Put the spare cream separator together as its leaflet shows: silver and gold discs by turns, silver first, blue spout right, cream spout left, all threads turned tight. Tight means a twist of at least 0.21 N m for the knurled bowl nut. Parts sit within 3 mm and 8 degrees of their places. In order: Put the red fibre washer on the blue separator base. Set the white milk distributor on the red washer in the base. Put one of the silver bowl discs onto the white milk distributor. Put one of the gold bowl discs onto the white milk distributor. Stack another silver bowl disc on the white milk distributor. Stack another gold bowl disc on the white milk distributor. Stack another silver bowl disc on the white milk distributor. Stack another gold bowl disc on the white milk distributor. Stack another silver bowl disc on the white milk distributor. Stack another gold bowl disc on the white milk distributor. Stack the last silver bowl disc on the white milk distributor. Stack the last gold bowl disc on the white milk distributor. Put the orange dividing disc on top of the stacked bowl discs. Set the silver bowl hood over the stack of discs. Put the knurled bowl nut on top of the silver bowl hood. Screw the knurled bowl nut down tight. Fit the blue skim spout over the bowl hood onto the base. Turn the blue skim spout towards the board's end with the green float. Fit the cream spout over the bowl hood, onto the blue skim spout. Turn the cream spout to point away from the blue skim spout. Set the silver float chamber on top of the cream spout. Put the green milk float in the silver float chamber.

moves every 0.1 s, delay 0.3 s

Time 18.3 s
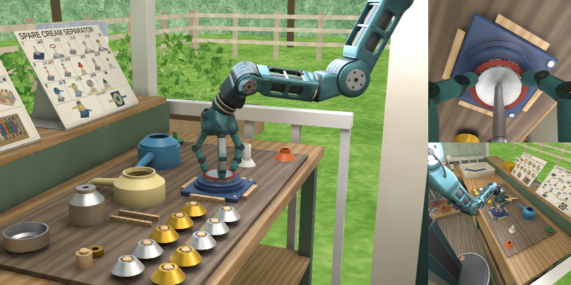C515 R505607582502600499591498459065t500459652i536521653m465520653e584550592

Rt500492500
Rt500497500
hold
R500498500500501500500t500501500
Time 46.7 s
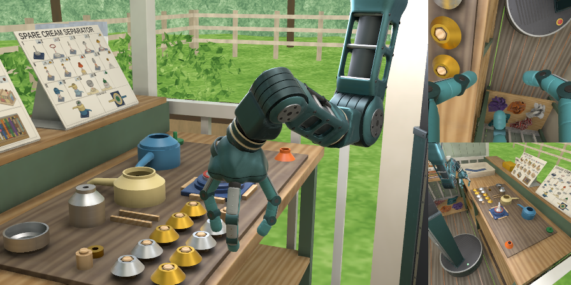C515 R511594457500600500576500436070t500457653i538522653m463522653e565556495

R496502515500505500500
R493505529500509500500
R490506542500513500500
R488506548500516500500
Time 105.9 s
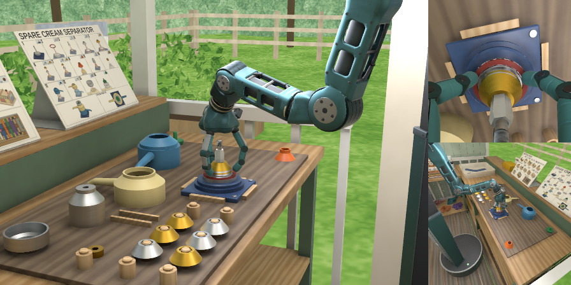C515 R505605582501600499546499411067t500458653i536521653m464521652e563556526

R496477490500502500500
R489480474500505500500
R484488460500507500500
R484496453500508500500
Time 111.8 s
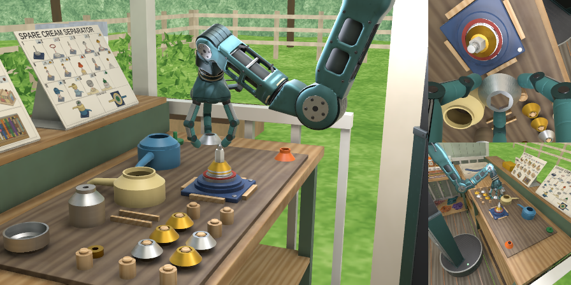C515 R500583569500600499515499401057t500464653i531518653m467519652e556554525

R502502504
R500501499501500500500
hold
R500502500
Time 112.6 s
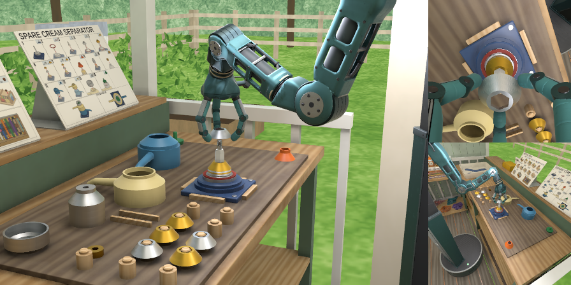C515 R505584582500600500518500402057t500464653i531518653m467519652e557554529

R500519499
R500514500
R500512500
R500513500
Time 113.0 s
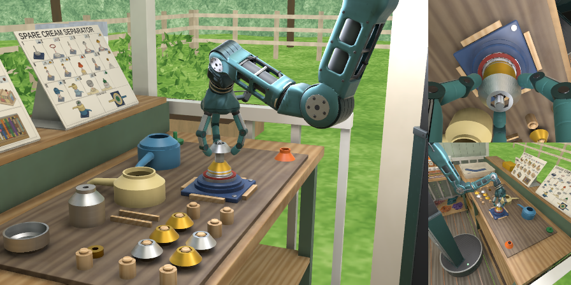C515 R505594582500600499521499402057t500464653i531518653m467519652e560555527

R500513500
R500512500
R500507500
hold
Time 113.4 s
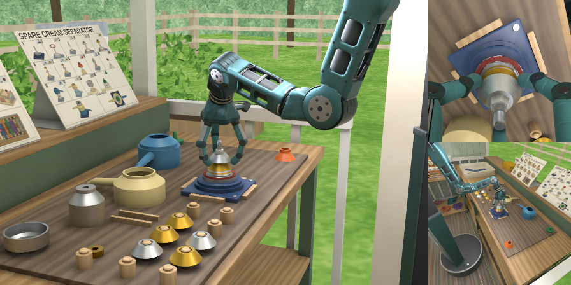C515 R505600582500600499521499402057t500464653i531518653m467519652e561555526

R500500500
hold
Ri498499499m501499500
Rt500501500i499500500
Rt500499500i501500500m499500500
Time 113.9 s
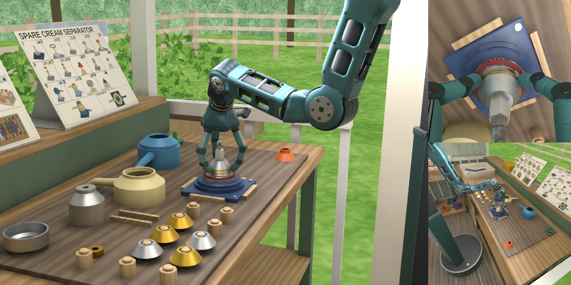C515 R505604582500600500521500402057t500464653i531518653m467519652e561555526

Rt500498500i501501500m499501500
Rt500498500i502501500m498501500
Rt500497500i502501500m497501500
Rt500494500i506503500m495503500
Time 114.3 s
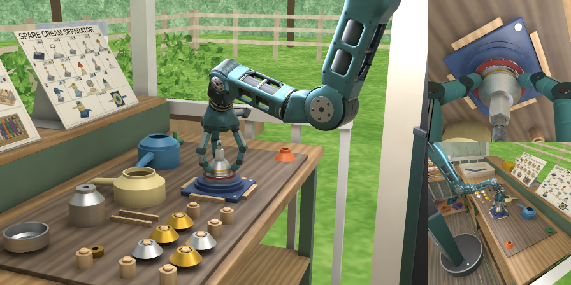C515 R505604582500600500521500402058t500463653i532518653m467519652e561555526

Rt500495500i505503500m497502500
hold
hold
R500498500
R499488499500499500500
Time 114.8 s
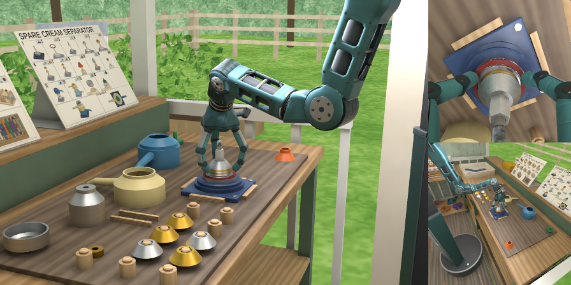C515 R505604582500600500521500402068t500458653i536521653m463522652e561555526

R497478497500498500500
R489474486500492500500
R481476474500485500500
R476485465500480500500
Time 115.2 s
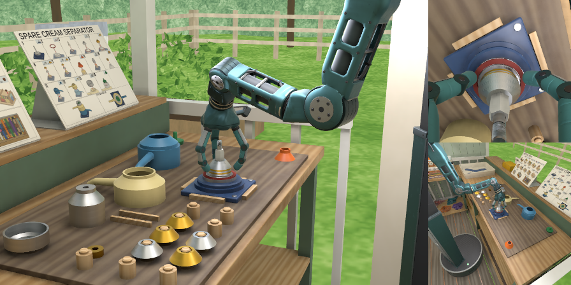C515 R505602582500600500521500402070t500457653i538522653m463522652e561555526

R475496459500478500500
R476504457500477500500
R478507456499477500500
R481509456499477500500
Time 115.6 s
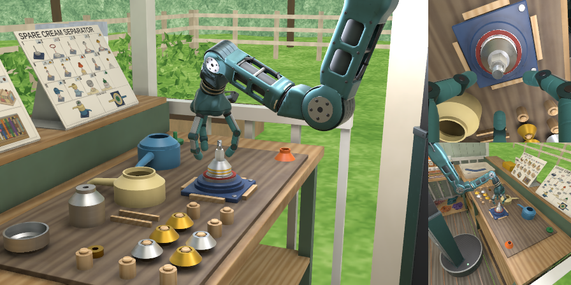C515 R498592572500600500540500408070t500457653i538522653m463522652e559555524

R484512455499477500500
R486514454499477501500
R488515454500477501500
R491515454500478501500
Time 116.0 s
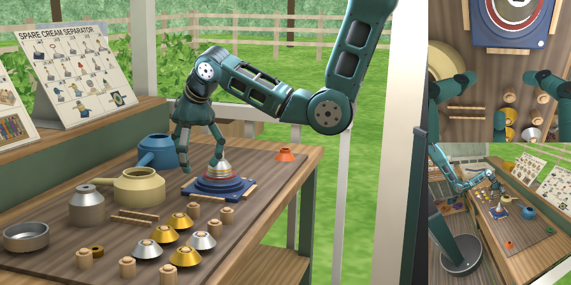C515 R490594555501600500566500424070t500457653i538522653m463522652e560556519

R494515456499479500500
R497514464499482500500
R498511474499487501500
R499506486499493501500
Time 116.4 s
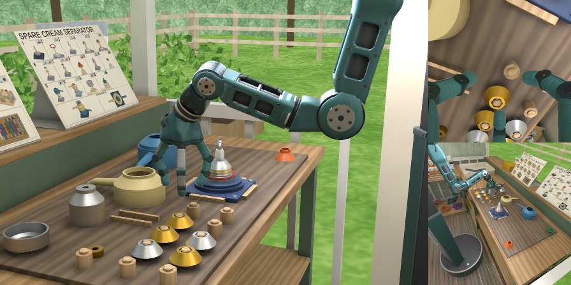C515 R484601533500600501589500455070t500457653i538522653m463522652e564557515

hold
hold
hold
hold
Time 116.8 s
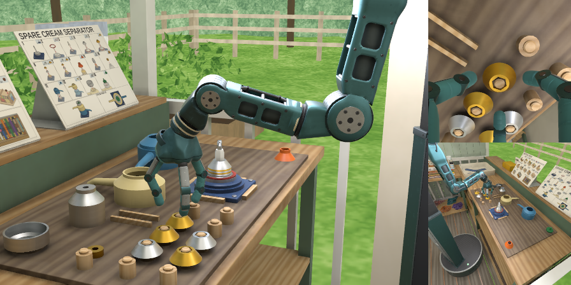C515 R483606521500600500597500474070t500457653i538522653m463522652e566557513

R500509500
R500519500
R501521500
R500517500
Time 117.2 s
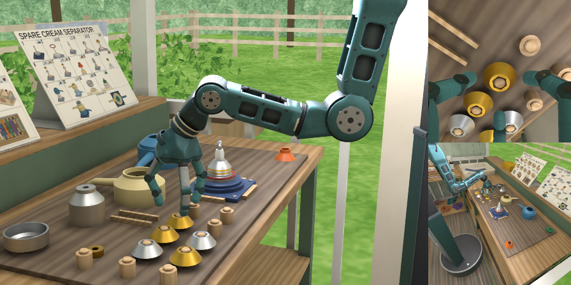C515 R483606521500600500597500474070t500457653i538522653m463522652e566557513

R500514500
R500510499
R500505499
R500502500
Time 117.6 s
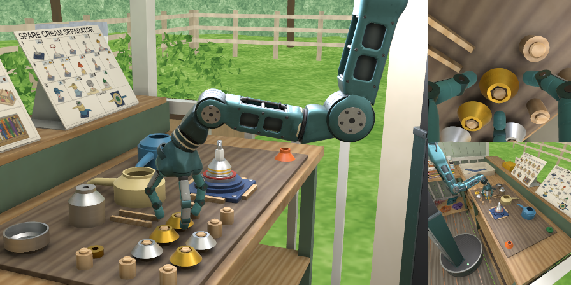C515 R484613521500600500597500474070t500457653i538522653m463522652e567558513

hold
hold
hold
Rt500505500i495497500m504498500
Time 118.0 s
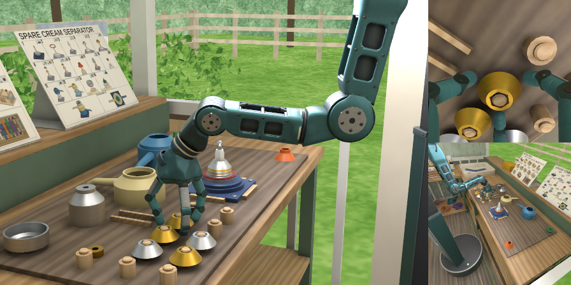C515 R484616520500600500597500474070t500457653i538522653m463522652e567558513

hold
R500499500t500505500
Rt500505500i495497500m504498500
Rt500505500i495497500m504498500
Rt500505500i495497500m504498500
Rt500501500i499500500m504498501
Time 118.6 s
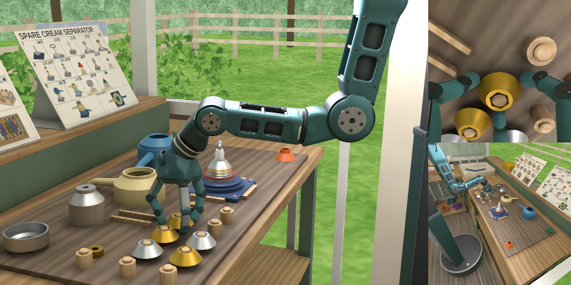C515 R484616521500600500597500474062t500461653i534520653m465520652e567558513

Rt500502499i497498499m502499500
hold
hold
hold
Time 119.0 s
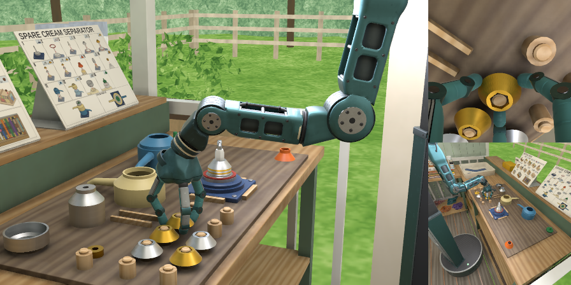C515 R484616521500600500597500474055t500465653i531518653m468518653e567558513

hold
hold
R500501500
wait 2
R500487500
R501473502500501500500
R505465513500508499500
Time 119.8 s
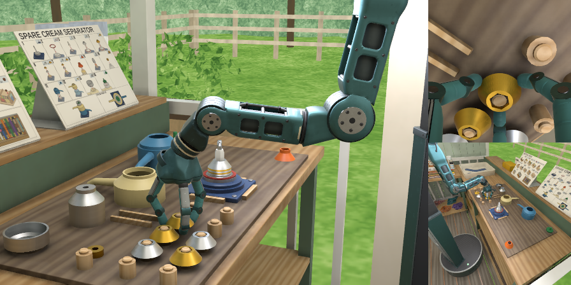C515 R484616521499600500597500474055t500465652i531518653m468518653e567558513

R510464526500516499500
R513466537500523500500
R516471542500527500500
R517476544500528499500
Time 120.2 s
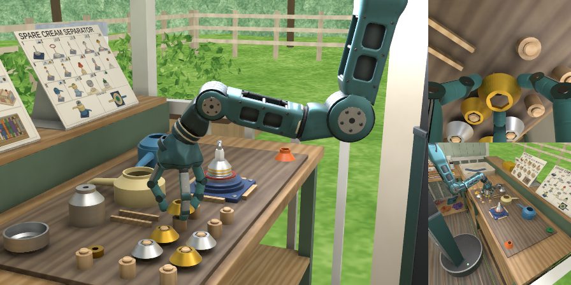C515 R484607523500600500595500469055t500464652i531518653m468518653e567558513

R517478545500529499500
R516480545501529499500
R516482545501529499500
R517484546500529499500
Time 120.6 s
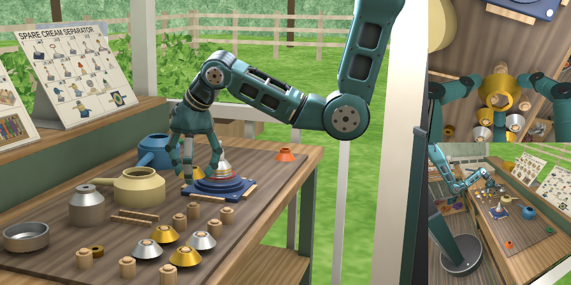C515 R490595538499600499581500441055t500464652i531518653m468518653e565557515

R518486546500529499500
R517488546501528499500
R516491544501527500500
R514499537501523500500
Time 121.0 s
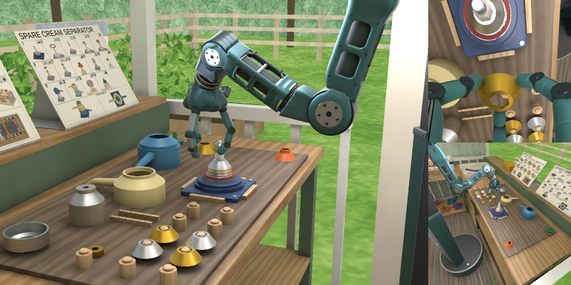C515 R497586560500600499543499410055t500464652i531518653m468518653e560556521

R511505527501516499500
R505505514500508499500
hold
hold
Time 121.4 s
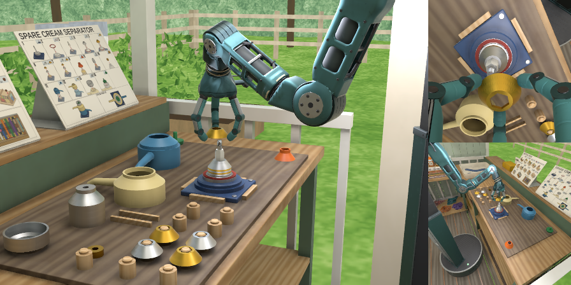C515 R504583578499600499505499400055t500464652i531518653m468518653e555553528

R500500499501500500500
hold
hold
R500515500500501500500
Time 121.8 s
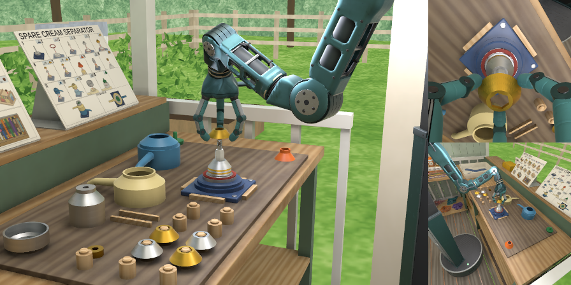C515 R505584582500600499498499400055t500464652i531518653m468518653e554553530

R500529500500503501500
R500530499
R500524499
R500518500500500500500
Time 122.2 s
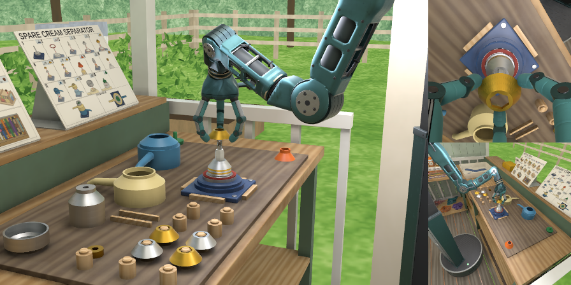C515 R505586582500600500497500400055t500464652i531518653m468518653e555553530

R501515500
R501514500
R500514500
R500508500
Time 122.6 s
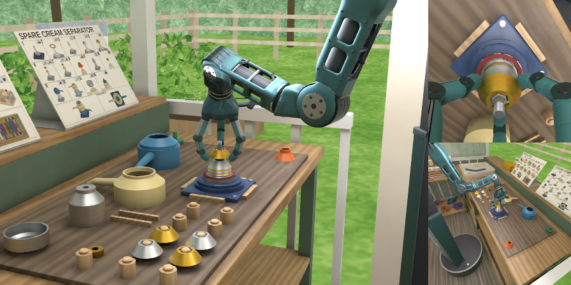C515 R505597582499600500495499400055t500464652i531518653m468518653e557554528

R500503500
hold
hold
Rt500501500i498499499
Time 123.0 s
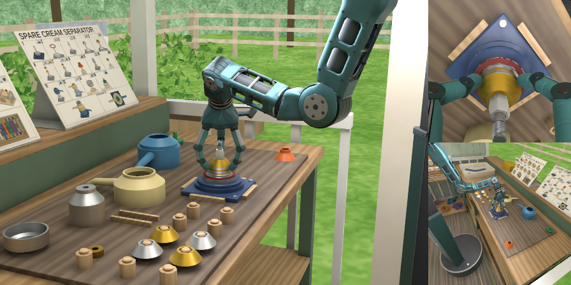C515 R505603582499600499495499400055t500464652i531518653m468518653e558554527

Ri499500500m501500500
Rt500499500i501500500m499500500
Rt500499500i501501500m499501500
Rt500498500i502501500m498501500
Rt500497500i502501500m497502500
Rt500494500i506503500m495503500
hold
Rt500496500
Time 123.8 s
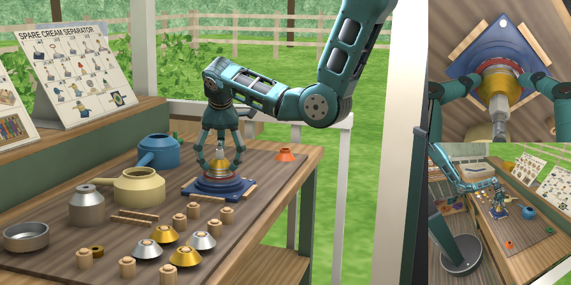C515 R505603582499600500495499400059t500463653i532519653m467519653e558554527

hold
R500497500
R500484500
R499470499
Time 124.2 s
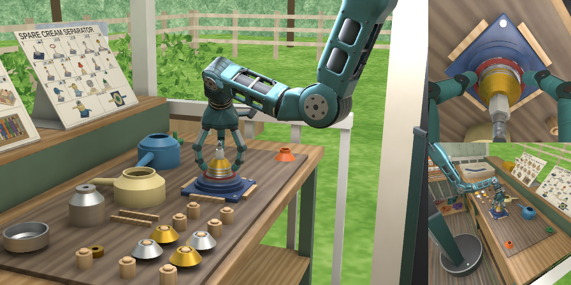C515 R505603582499600500495499400070t500457653i537522653m462522653e558554527

R497460495
R493458489
R485469475500499500500
R477485460
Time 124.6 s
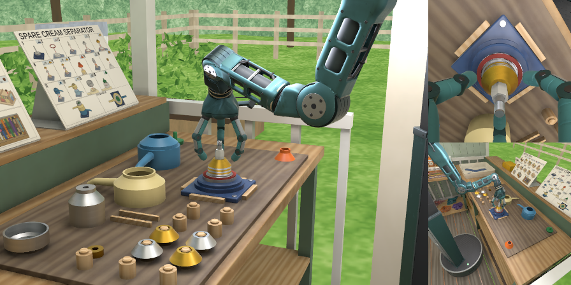C515 R505594582499600500495500400070t500457653i538522653m462522653e557554528

R475498452499499499500
R477505450499498499500
R481509449
R485511448500499500500
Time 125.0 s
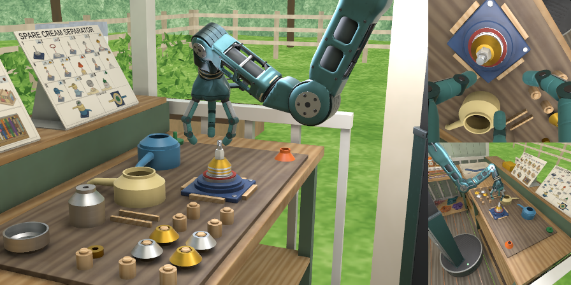C515 R498583569499600500496500400070t500457653i538522653m462522653e553553526

R489514448500499500500
R492516448499498500500
R495517448499498500500
R498517448
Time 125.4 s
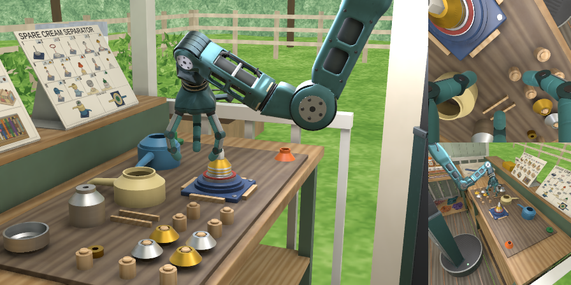C515 R491587546500600500498500400070t500457653i538522653m462522653e551553518

R501518448499499500500
R504519449499498500500
R507520450
R510520453499499500500
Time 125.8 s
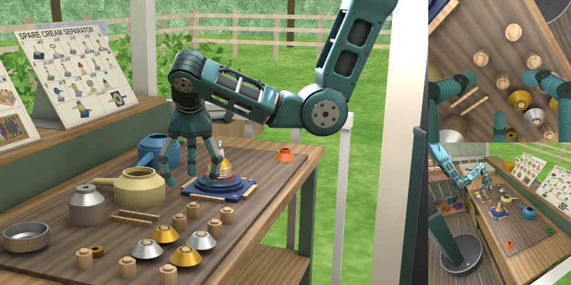C515 R489594523500600500500500400070t500457653i538522653m462522653e553554511

R510518461499499500500
R509514471
R505507484
R502502495
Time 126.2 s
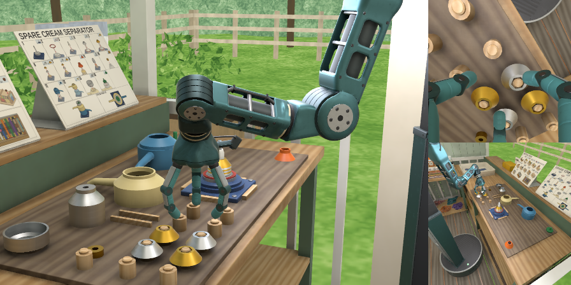C515 R493603502500600500502500400070t500457653i538522653m462522653e556555505

hold
R500500501500499500500
hold
R500501500
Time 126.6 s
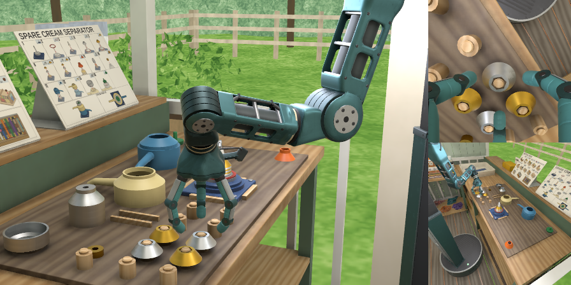C515 R496606496500600500502500400070t500457653i538522653m462522653e557555503

R500510500
R499518501
R499520501
R500517500
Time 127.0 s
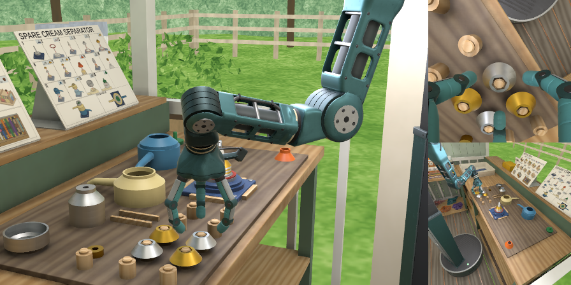C515 R495606496500600500503500400070t500457653i538522653m462522653e557555503

R500513500
R500510500
R500506500
hold
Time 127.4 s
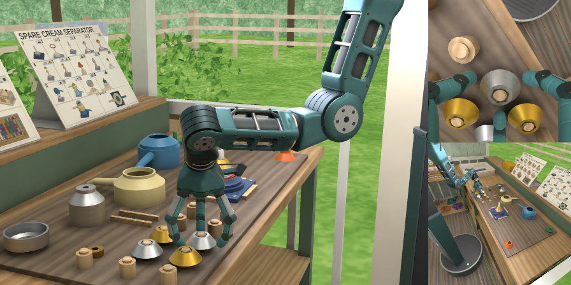C515 R495614497500600500503500400070t500457653i538522653m462522653e557555503

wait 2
Rt500505500i495497500m505497500
hold
Rt500505500
Rt500505500i495497500m505497500
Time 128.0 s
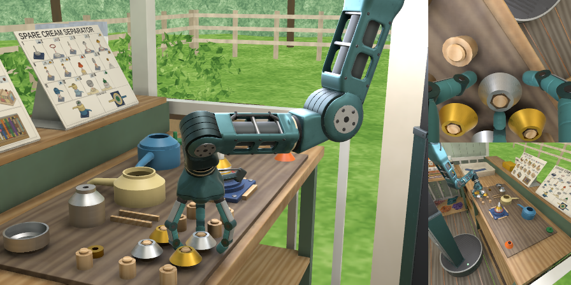C515 R495617497500600500503500400070t500457653i538522653m462522653e557555503

Rt500505500i495497500m505497500
Rt500505500i495497500m505497500
Rt500501499i498499499m502499499
Rt500502499i497498499m503498499
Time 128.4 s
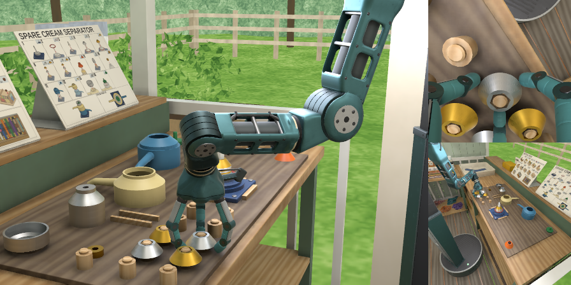C515 R495617497500600500503500400059t500462653i533519653m467519653e557555503

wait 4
Rt500501500i499499500m501499500
Rt500499500i499500500m501500500
Ri501501500m499501500
Rt500498500i502501500m498501500
Rt500498500i502501500m498501500
Ri502501500m498501500
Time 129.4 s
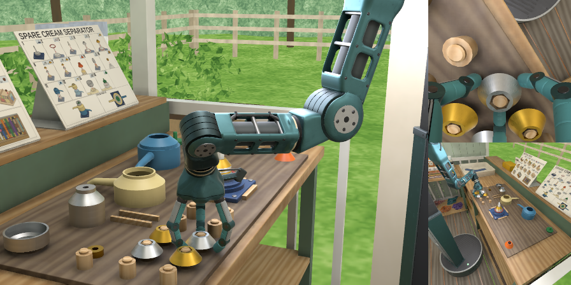C515 R495617497500600500503500400056t500463653i531518653m469518653e557555503

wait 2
R500499500
Rm500500499
R500499500
hold
Ri500500499
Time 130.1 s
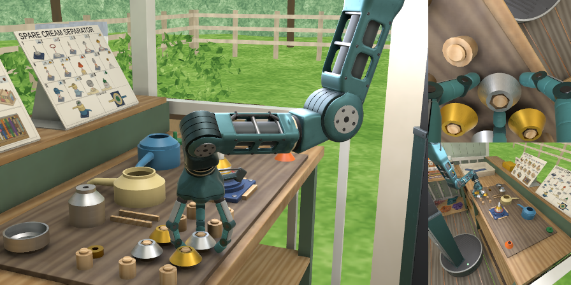C515 R495616497500600500503500400061t500461653i534519653m466520653e557555503

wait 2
Rt500505500i496498500m504498500
hold
Rt500505500
Rt500501500i499500500m501500500
Rt500502499i498499499m502499499
